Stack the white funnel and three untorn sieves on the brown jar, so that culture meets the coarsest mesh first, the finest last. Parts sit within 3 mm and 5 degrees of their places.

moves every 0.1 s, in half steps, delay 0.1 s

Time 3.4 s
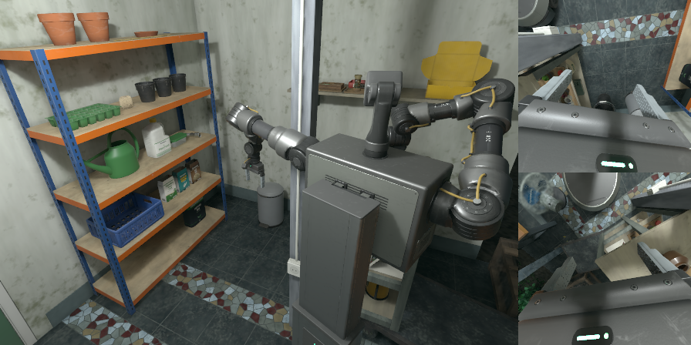C529 R617659492500600500432500574110e667568463 L486712605500600500433500574110e475602559

hold
B497500500
B487500500
B475500500
L495498494 B463500500
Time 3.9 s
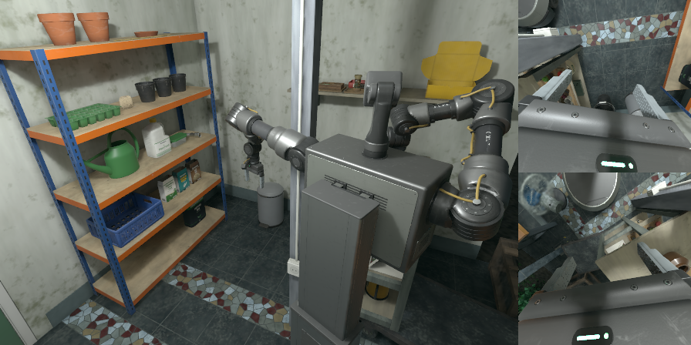C529 R614660490500600499432500574110e663568459 L483713603500600500433500574110e471602555

B453500500
B444500501
B437500501
B435500500
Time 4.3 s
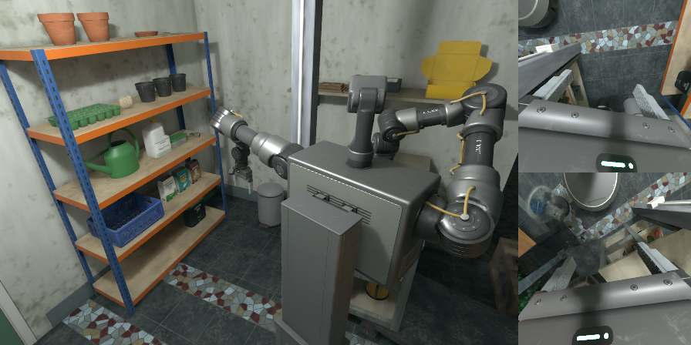C529 R596659473500600500432500574110e646568444 L465713586500600500432500574110e454602539

B436500500
B438500500
B442500500
B450500500
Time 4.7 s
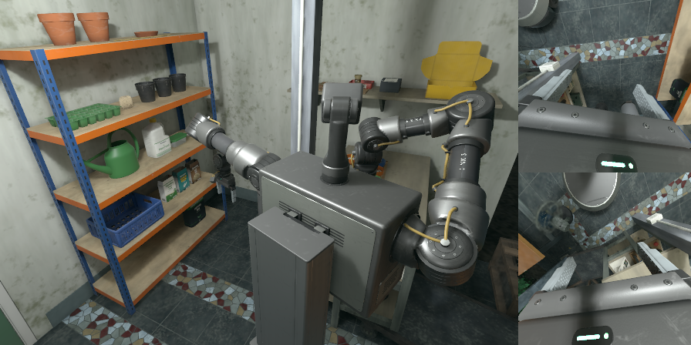C529 R576659455500600500432500574110e627568426 L445713568500600500432500574110e434602522

R503500500 B460500500
B471500500
B484500500
B494500502
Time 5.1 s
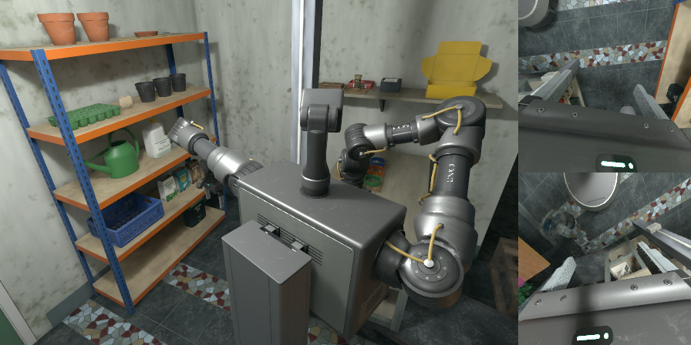C529 R566659445501600500432500574110e617568417 L435712559501600500432500574110e425602513

B497500509
B496500519
L496500498 B493500531
L490498495 B489500541
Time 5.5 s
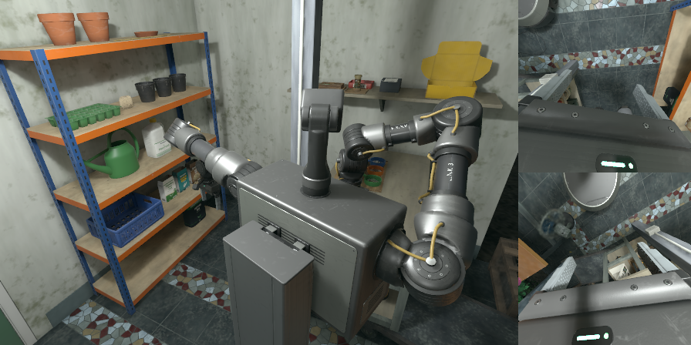C529 R563659448500600500429500570110e614568421 L426713554500600500429500570110e417602507

R490498495 L492498494 B486499550
B484499558
R500500500 L500500497 B483499565
B481499570
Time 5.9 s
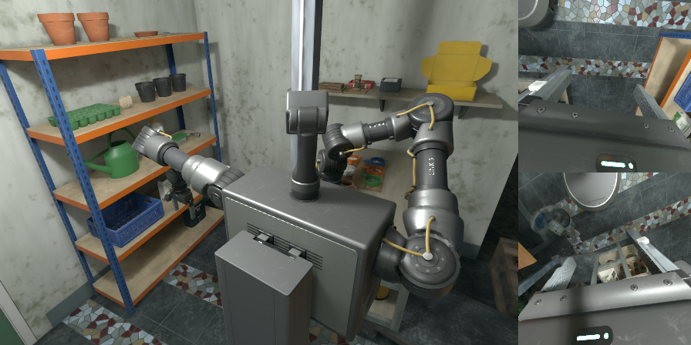C529 R546659449500600500418500557110e602568431 L393713531500600500418500557110e394602483

L499498499 B480498576
L497498497 B479498579
B478498580
B478498580
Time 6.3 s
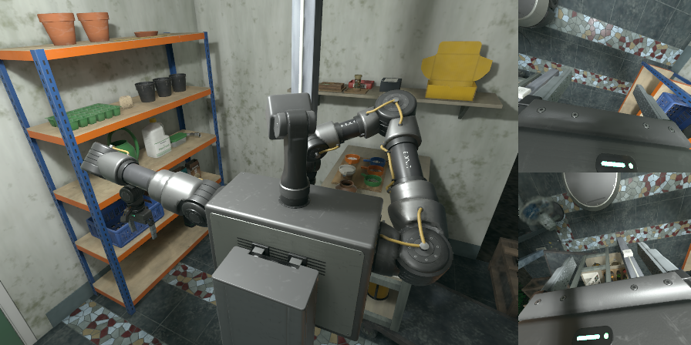C529 R524659447500600500407500537110e583568442 L356713491500600500407500537110e368602445

B478498579
B479498576
B480498573
B482499567
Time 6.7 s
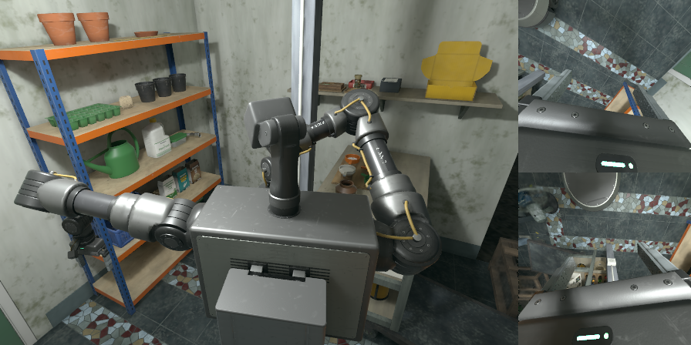C529 R504659439500600500401500514110e561568449 L330713443500600500401500514110e352602401

B484499559
B486499552
B488499544
L503498503 B491499534
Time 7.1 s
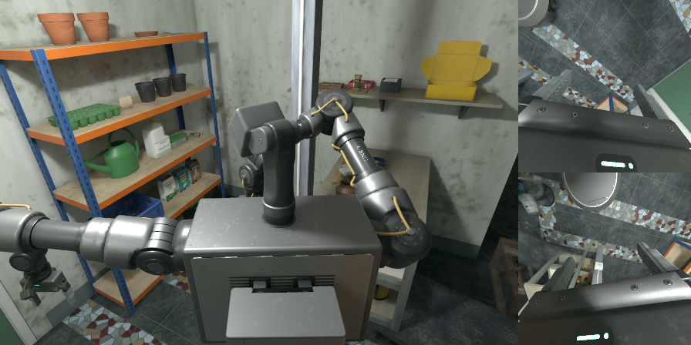C529 R491659431500600500400500498110e546568450 L319713408500600500400500499110e347602370

L504498504 B494499525
R503500503 B497499514
L503500506
hold
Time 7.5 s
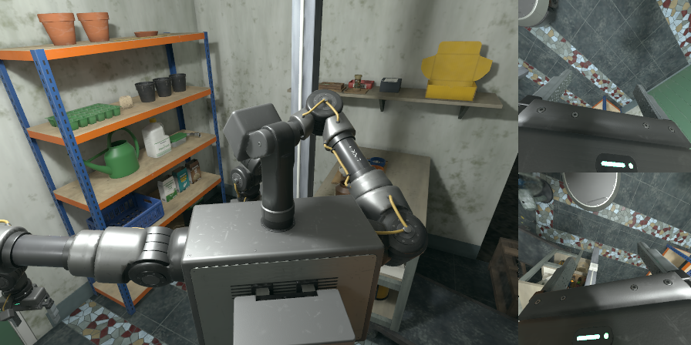C529 R487659429500600500400500494110e542568450 L317713398500600500400500494110e347602361

hold
hold
hold
R504478496 B500500500
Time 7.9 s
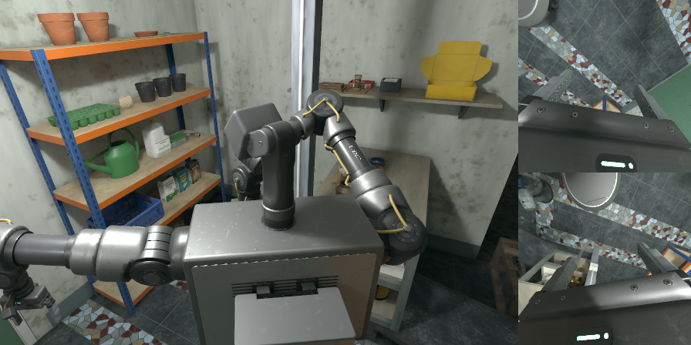C529 R487659429500600500400500494110e542568450 L317712398500600500400500494110e346602361

R513456496
R521432497
R527418494
R527404491
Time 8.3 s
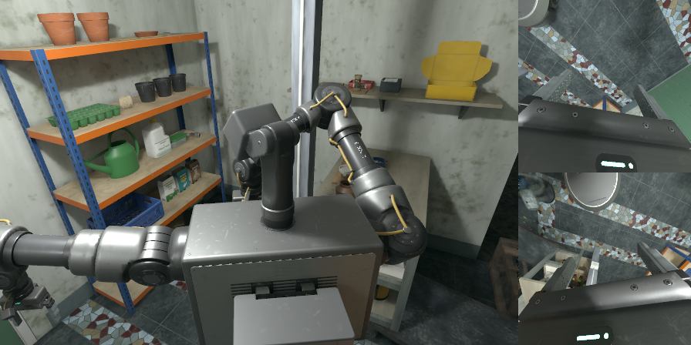C529 R491647429500600500400500494110e549560447 L317713399500600500400500494110e346602361

R529400490
R527398491e552436453
R527398491e554428434
R529396493e551430429
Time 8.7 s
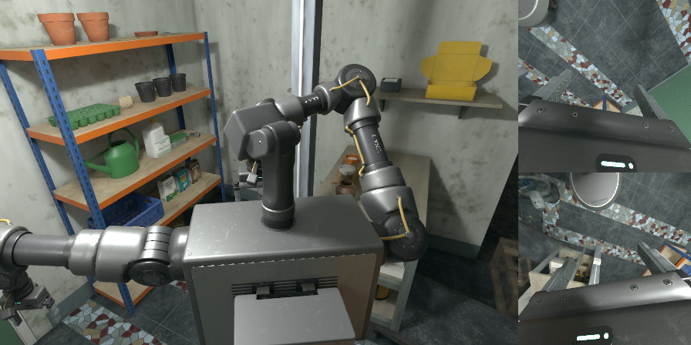C529 R496626427500600500400500494110e560547437 L317713399500600500400500494110e346602361

R530396491e547442433
R530398491e540448431
R527402491e536446415
R526406493e528450412
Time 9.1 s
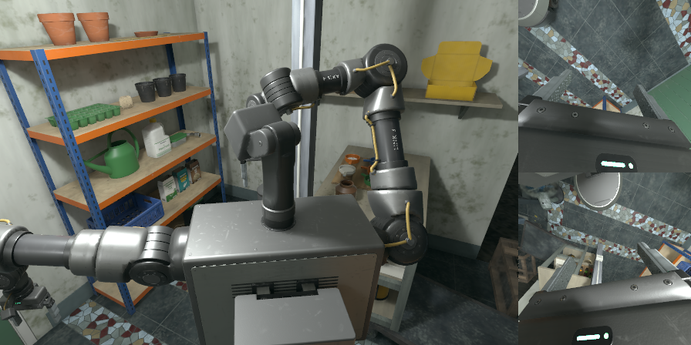C529 R503605425500600500400500494110e569535422 L317712398500600500400500494110e346602361

R523416493e519460420
R519436494e510470431
R513454496e506476438
R507474499
